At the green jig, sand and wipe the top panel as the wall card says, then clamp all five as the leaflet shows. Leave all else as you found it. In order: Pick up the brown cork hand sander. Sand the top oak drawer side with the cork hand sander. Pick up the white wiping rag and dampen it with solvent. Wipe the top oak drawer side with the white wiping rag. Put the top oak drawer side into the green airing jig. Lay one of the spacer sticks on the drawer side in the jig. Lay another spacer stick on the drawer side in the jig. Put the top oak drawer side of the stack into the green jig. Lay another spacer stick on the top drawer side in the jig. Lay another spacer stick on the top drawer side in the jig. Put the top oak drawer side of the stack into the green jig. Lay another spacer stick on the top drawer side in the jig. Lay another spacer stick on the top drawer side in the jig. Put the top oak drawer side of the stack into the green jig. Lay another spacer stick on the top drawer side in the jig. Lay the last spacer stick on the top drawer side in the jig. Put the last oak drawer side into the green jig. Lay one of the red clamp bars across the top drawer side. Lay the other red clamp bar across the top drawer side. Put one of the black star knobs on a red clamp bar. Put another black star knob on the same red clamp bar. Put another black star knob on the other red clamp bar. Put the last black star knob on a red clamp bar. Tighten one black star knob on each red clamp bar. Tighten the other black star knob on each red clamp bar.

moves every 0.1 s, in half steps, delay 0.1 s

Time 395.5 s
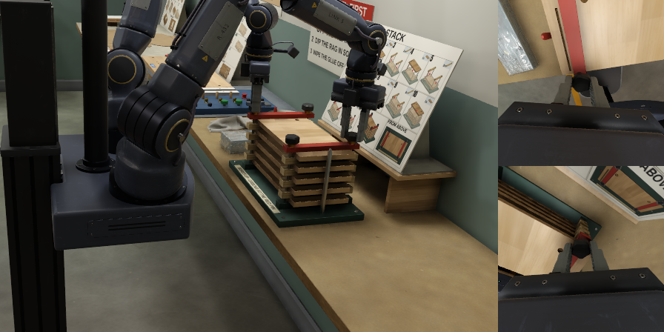C521 R568607580500600500575500434030e502518551 L512607626500600500497500400029e447509647

R500500498500620500500 L498500498502620500500
R500500498500620500500 L498500496502622500500
R500500498500618500500e485516542 L498500496500620500500
R500500498500618500500 L498500496500620500500
R500500498500622500500 L498500496500622500500
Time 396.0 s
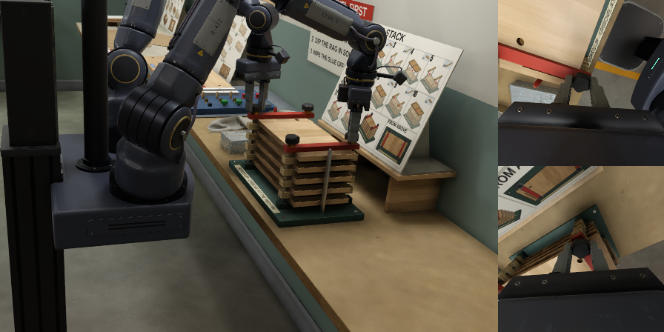C521 R568607580500600500468500405030e497521563 L512607627500600500407500464029e448511652

R500500496500620500500 L498500496500618500500
R500500496500620500500e489526546 L498500496500620500500
R500500496500620500500 L498500496500620500500
R500500496498620500500 L498500496500620500500
R500500496498618500500 L498500496500618500500
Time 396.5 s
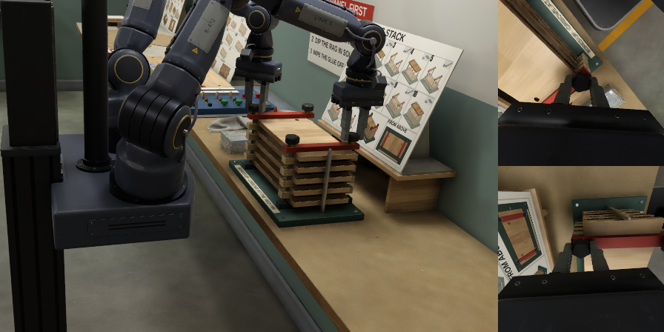C521 R568607580500600501401500484030e493526573 L512607626500600500424500565029e449513656

R500500496500618500500 L498500496500620500500e505516526
R500500496500618500500 L498500498500616500500
R500500496500618500500e497536536 L498500498500600500500
R500500496500616502500 L498500498500580500500
R500500496500602502500 L498500498500546500500
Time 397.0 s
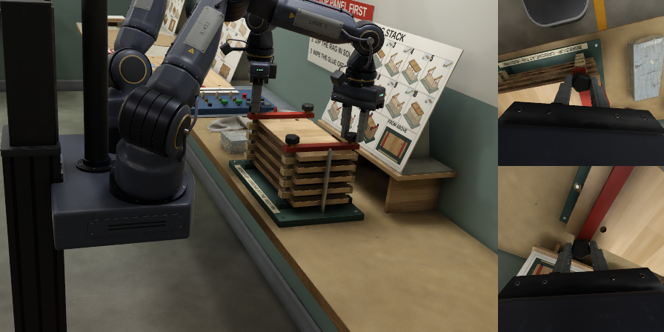C521 R568607580500600500430500571030e491532581 L513607626500600500504500600029e450516660

R500500496500580500512 L498500498500518500513
R500500496500546500500
hold
hold
hold
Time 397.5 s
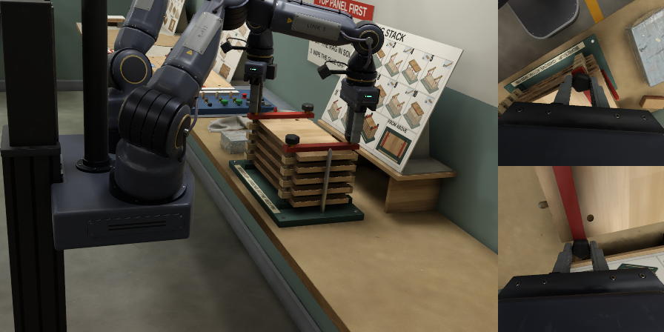C521 R568607580500600500481500598030e491536584 L513607626500600500525500597029e450517661

R498500498
hold
hold
hold
R498498498500470500500e502498498 L498498498500470500500
R498498498500438500500 L498498498500438500500
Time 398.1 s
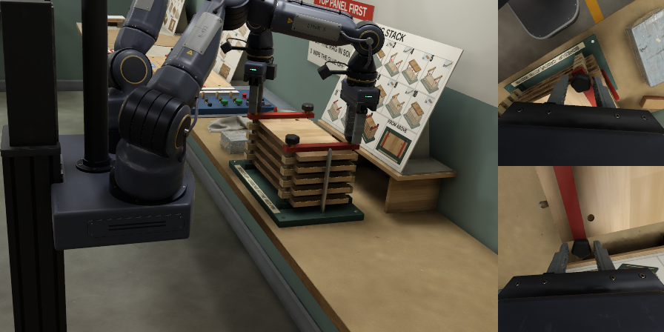C521 R569607580500600500479500598042e491536584 L512607626500600500524500597042e450517662

R498498498500406500500 L498498498500408500500
R498500498500388500500 L498498498502392498500
R498498498500382500500e509472470 L498498496502384500500
R498498498500380500500 L498500498500380500500
R498498500502378500500 L500500498500380500500
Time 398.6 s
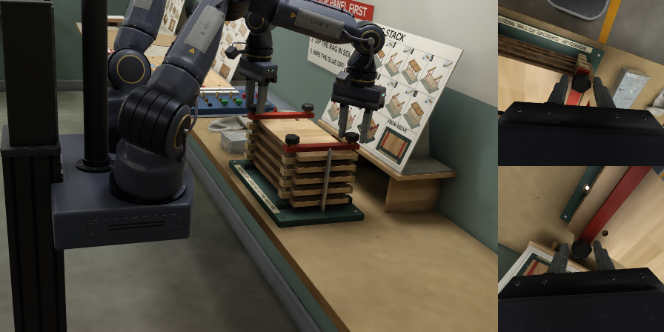C521 R568607580500600500410500543042e492531579 L512607626500600500438500579042e449514657

R498498498502378500500e511476464 L500498498500382500500
R500498498500378500500 L498498498500380500500
R498500498500376500500 L498498500500378498500
R498498498500378500500 L498498498500382500500
R498498498500378500500 L498498498500380500500
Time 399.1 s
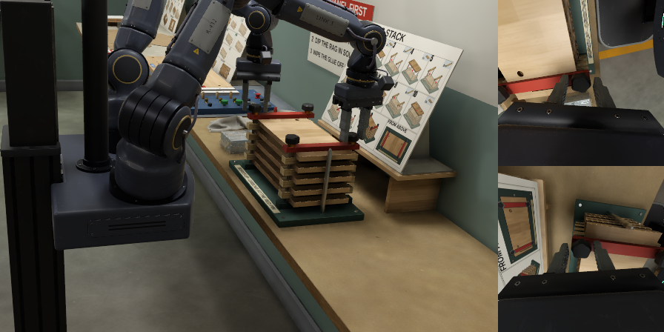C521 R568607580500600500429500429042e496522566 L512607626500600500404500471042e448511652

R500498500500380500500e515484466 L498498498500382500500
R498498498500380500500 L498498498500382500500
R498500498502378500500 L498500498500382500500
R498500498502382500500 L500500498500380500500
R498498498500400500500e513496472 L500498498500380500500
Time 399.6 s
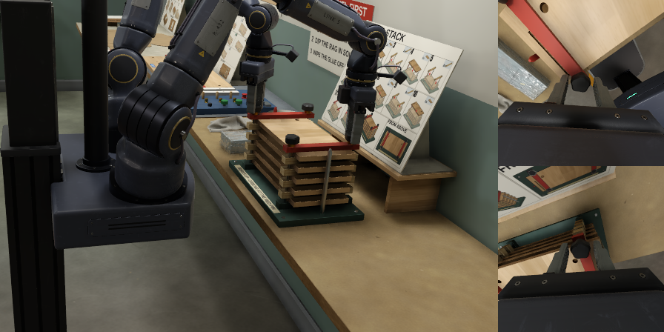C521 R568607580500600501530501405042e500518556 L512607626500600500481500402042e448509648

R498498500500422500500 L498498500500384500500
R498496500500454500500 L496498500500400500500
R498496498500484500460 L498498498500424500460
R498498500500498500460 L498498498500454500460
R498500500500500500460 L498500500500482500460
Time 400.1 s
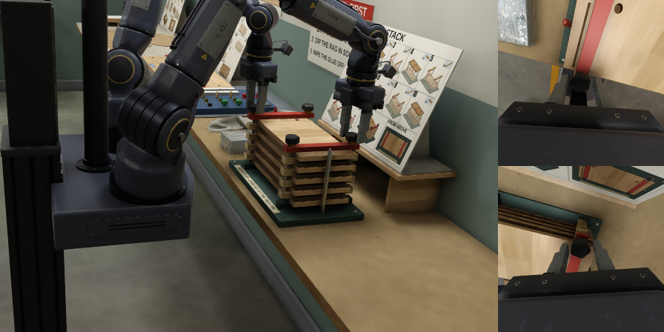C521 R568607580500600500563500423042e501518553 L512607626500600500554500416042e448508645

R498500500500500498462 L498500500
R500500498500506498500 L498500498500506500500
R500500498500530500500 L498498498500530500470
R500500498500558500500 L498498498500558500500
R500500498500588500500 L498498498500586500500
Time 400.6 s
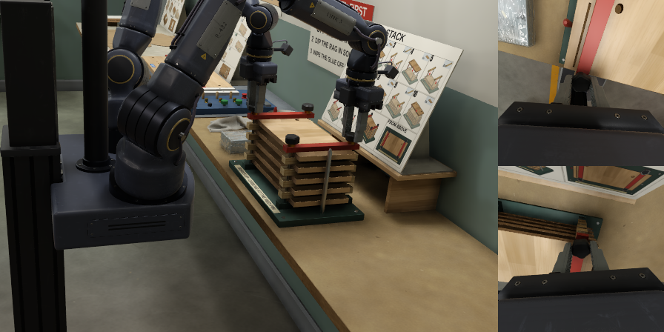C521 R568607580500600500552501415030e501518554 L512607626500600500546500411029e448508645

R500500498500610500500e485512542 L498498498500608500500
R500500498500618500500 L500498498500616500500
R500500498500620500500 L500498498500616500500
R500500498500622500500 L500498496500618500500
R500500498500622500500 L498498496500618500500
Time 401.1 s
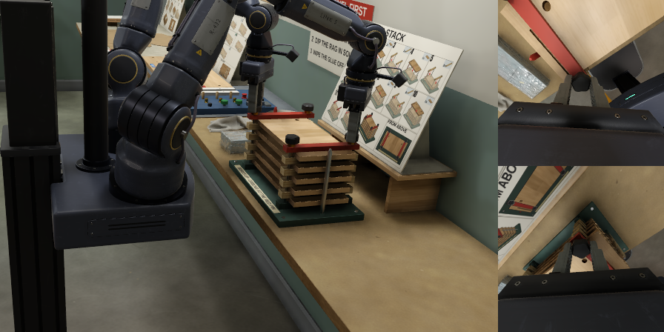C521 R568607580500600501449501414030e496521564 L512607627500600500444500417029e448510649

R500500498500622500500e487524546 L498498496500618500500
R500500498500620500500 L498498496500616500500
R498500498500620500500 L498498496500618500500
R498500500500618500500 L498498498500622500500
R498500500500602500500e493528536 L498500498500620500500
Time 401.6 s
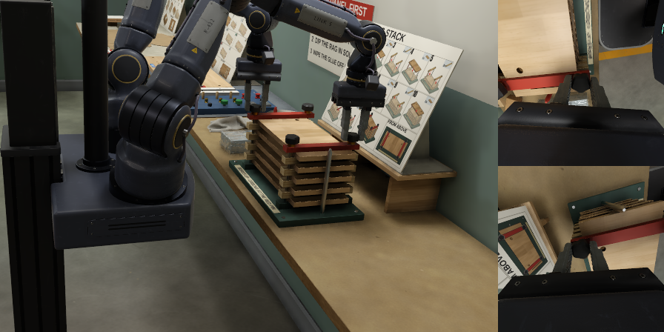C521 R568607580500600500400500492030e494526572 L512607626500600500400500496030e448511652

R500500500500584500500 L498500500500618500500
R500500500500548500500 L498500500500600500500e504512522
R500500498500520498500 L498500498500580500500
L500500498500546498500
hold
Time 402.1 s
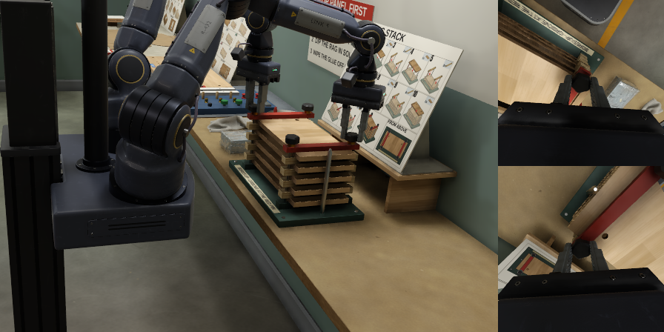C521 R568607580500600500408500540029e492530578 L512607626500600500432500573030e449514656

hold
hold
R500500498500522500500
R500500498500544500500
R500500498500554500500
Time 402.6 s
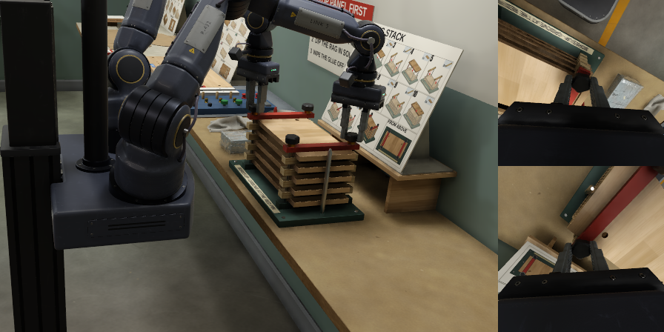C521 R568607580500600500412500548030e492530578 L512607626500600500434500575029e449514657

R500500500500554498500
R500500498500536498500
hold
R500500498500506500500
hold
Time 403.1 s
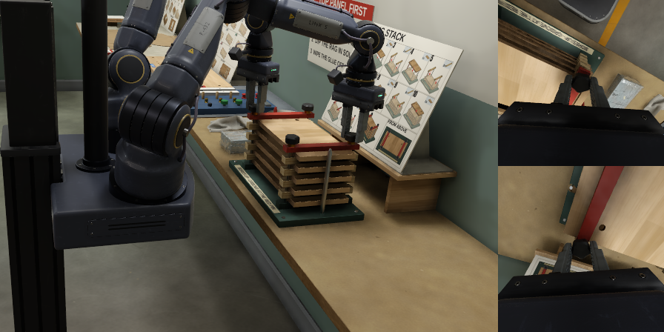C521 R568607580500600500430500571030e492532581 L512607626500600500434500575029e449514657

hold
R500500498500502500514 L498498498500504500515
hold
hold
hold
hold
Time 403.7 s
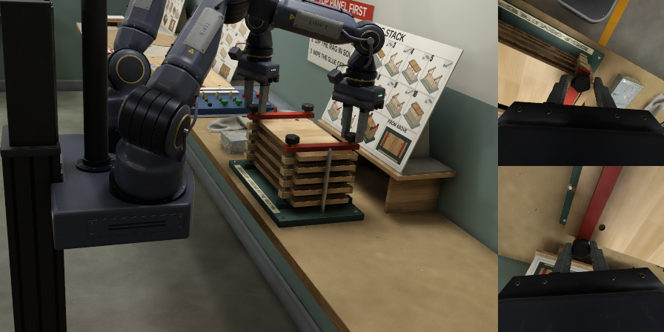C521 R569607580500600500430500572042e492532581 L512607626500600500435500576044e449514657

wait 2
R498498498
hold
R498498498
hold
R498494498 L500496498
R498474498 L498474498
R498452496500496500500e494488492 L498452500500496500500
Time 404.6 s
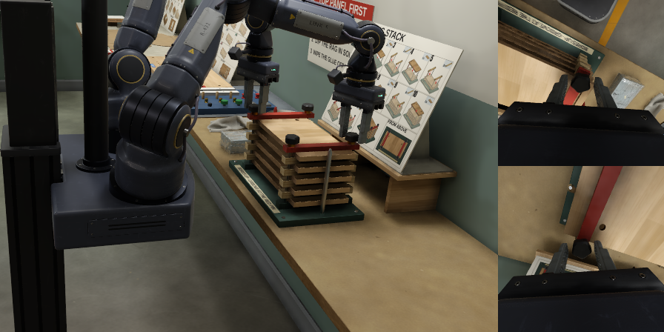C521 R569606580500600500431500572044e491532580 L512607626500600500435500576044e448513656

R492444482502478500500e492478482 L496444512500476500500
R491450468502454500500 L495450526500452500500
R487468452500432500500 L493468538500428500500
R483484444500416500500 L491484546500412500500
R481490436500406500500 L491490552500404500500
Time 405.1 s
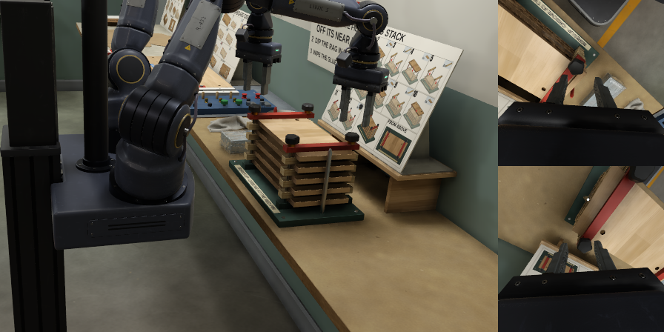C521 R567595573500600500409500542044e489523571 L512595632500600500411501546044e440510654

R481490434500402500500 L491490554500402500500
R481490436500404500500 L489492552500404500500
R481492436500406500540e491462434 L489492552502404500540
R481492436500406500540e491466432 L491490552500404500540
R481490436498404500540e492468426 L491490552500404500540
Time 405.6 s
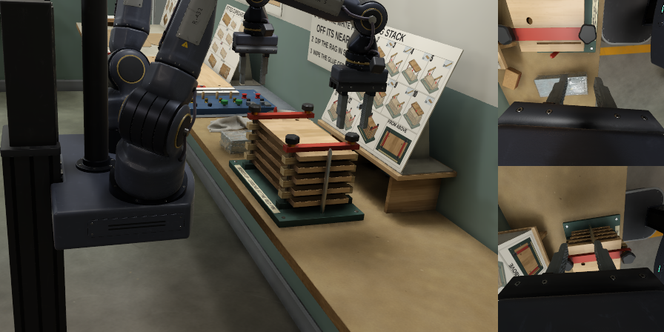C521 R562593556500600501409500458044e487511553 L509593646501600500408501461044e435509652

R479490436500402500540e490472418 L491490554500402500540
R481490436500404500540e490476418 L491490552500404500540
R481490434500404500540e490480416 L491490554500402500533
R481490438500408500531e488484420 L491490552500404502500
R481492440500410500500e488490424 L491492550500408500500
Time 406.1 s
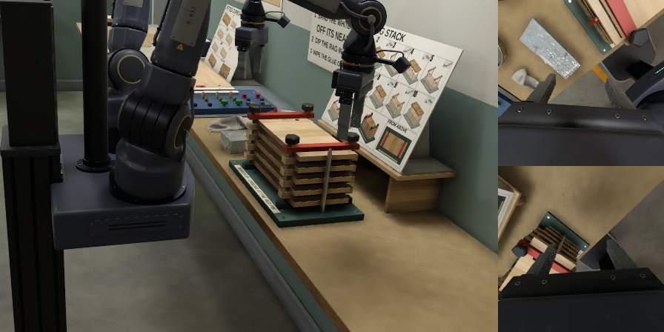C521 R558591540500600501473501404101e484505531 L507591661500600500472500404093e433509652

R483492444500416500500e487494432 L491492544500416500500
R487492458498436500500 L493492534500436500500
R491494470498456500500 L496494524500454500500
R494498486500478500500 L496498512500476500500
R496498494
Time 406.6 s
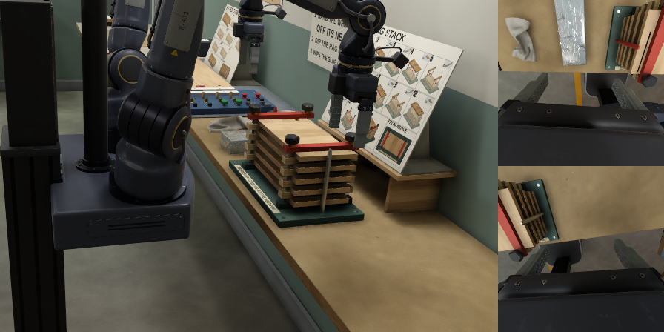C521 R555590529500600500529500404110e481504520 L506590670500600500529500404110e433509652

hold
hold
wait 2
R498500500
R498500502
hold
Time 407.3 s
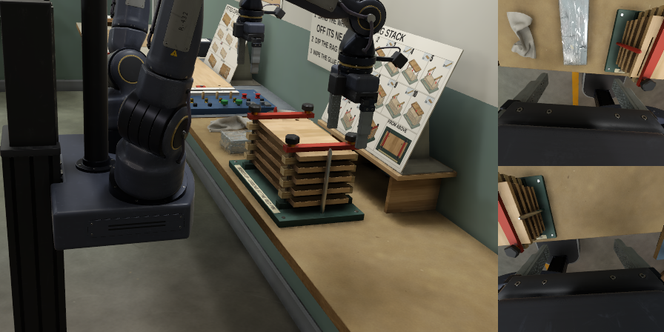C521 R555590528500600500532500405110e481504519 L506590670500600500532500405110e433509652

R498498500
hold
hold
hold
hold
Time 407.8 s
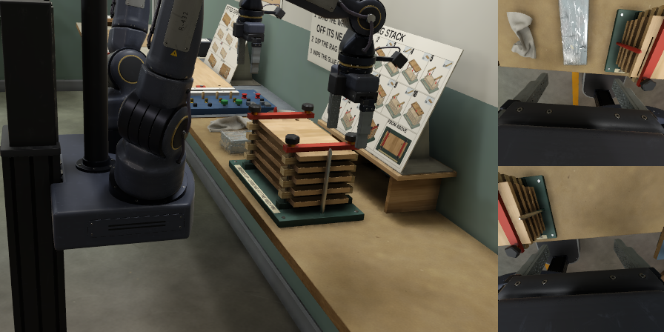C521 R554590528500600500532500405110e481504519 L506590670500600500532500405110e433509652

hold
hold
hold
hold
hold
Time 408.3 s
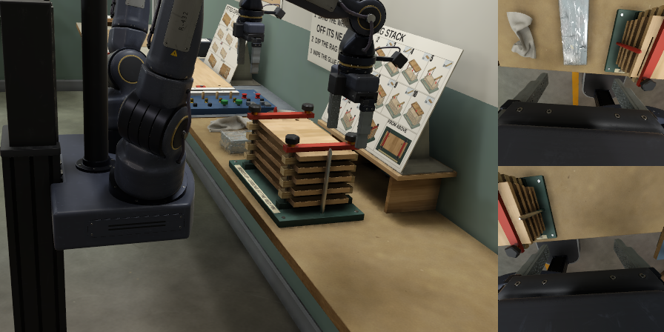C521 R555590528500600500532500405110e481504519 L506590670500600500532500405110e433509652

done
